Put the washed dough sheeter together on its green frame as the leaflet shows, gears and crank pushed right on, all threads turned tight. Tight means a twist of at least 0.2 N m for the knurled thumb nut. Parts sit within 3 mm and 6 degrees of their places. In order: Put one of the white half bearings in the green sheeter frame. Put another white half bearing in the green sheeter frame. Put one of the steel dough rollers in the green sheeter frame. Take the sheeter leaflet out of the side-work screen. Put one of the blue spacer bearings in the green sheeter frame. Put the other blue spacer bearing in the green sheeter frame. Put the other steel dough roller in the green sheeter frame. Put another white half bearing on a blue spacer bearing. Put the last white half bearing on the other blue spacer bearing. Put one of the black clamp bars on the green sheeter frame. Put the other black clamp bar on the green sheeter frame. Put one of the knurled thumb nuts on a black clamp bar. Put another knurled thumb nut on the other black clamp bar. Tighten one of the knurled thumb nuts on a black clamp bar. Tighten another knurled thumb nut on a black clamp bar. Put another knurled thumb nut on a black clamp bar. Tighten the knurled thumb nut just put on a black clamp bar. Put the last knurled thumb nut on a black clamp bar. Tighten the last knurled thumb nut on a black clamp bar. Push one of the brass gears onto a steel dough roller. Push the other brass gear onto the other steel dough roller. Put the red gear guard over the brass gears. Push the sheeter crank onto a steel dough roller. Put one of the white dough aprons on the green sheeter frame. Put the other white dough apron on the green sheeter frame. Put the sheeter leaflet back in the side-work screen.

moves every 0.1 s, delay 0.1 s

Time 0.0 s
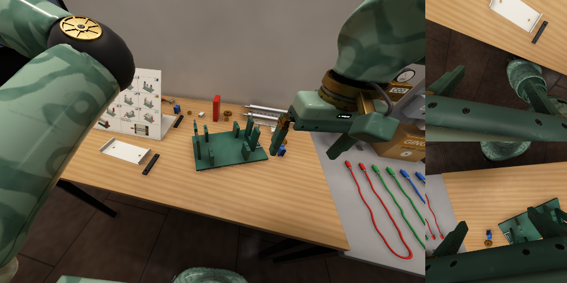C547 R552560299500600500400500507110e620516276 L396548307500600500600500493110e464518306 E505547

hold
B501500501
B504500502
R500500500 L500500500 B508499504
B511499506
B515499508
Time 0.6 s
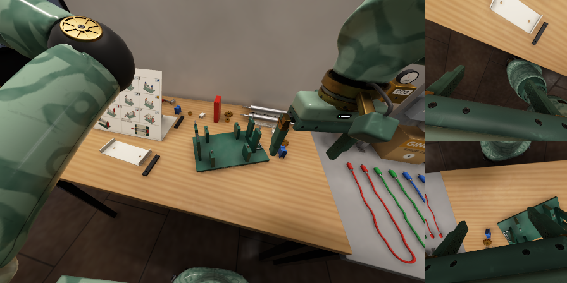C547 R552560299500600500400500507110e620516276 L396548307500600500600500493110e464518306 E505547

B518498510
B521498511
B523498512
B524498513
B524498514
